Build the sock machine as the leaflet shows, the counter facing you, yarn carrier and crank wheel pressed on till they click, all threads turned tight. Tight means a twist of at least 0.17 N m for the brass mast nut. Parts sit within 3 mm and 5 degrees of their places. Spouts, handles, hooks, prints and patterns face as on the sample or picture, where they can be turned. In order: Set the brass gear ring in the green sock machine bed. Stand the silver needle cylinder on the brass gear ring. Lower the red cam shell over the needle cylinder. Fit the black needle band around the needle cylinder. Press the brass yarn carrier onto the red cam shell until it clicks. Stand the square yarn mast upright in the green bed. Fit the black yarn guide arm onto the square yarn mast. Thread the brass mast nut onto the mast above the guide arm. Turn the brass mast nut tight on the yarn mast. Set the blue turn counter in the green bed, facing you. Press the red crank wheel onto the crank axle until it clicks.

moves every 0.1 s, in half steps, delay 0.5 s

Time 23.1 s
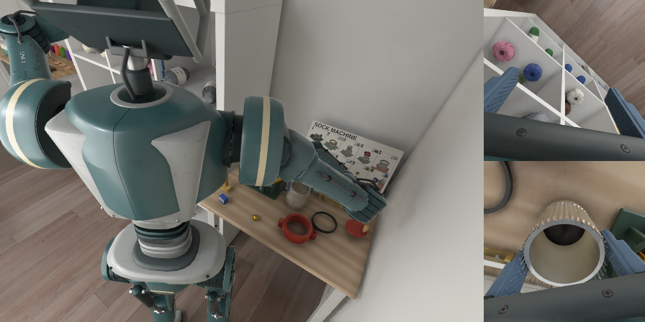C541 R570682417501600500400501506087e581612344 L414590466500600499400500506110e361546414

R440430549
R418476565500498500500e463548590
R407512572e452550595
R412532568e447546582
R431536553
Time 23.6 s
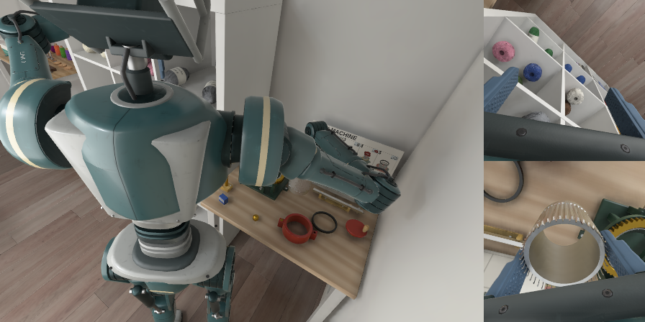C541 R567657420501600500400501506087e586603348 L414590466500600499400500506110e361546414

R456528536
R478516518502500499500
hold
hold
hold
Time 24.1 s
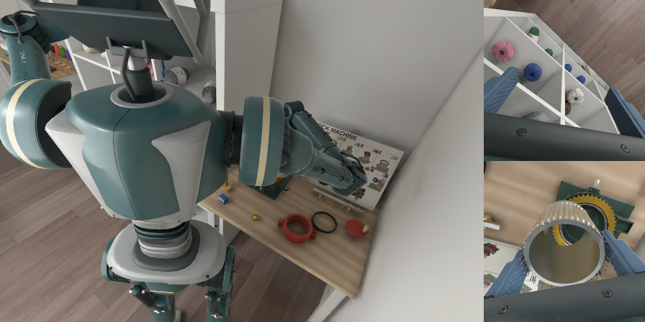C541 R545656437501600500400501506087e574616370 L414590466500600499400500506110e361546414

hold
R500500500
R500504500
R500508500
R501510498499500502500
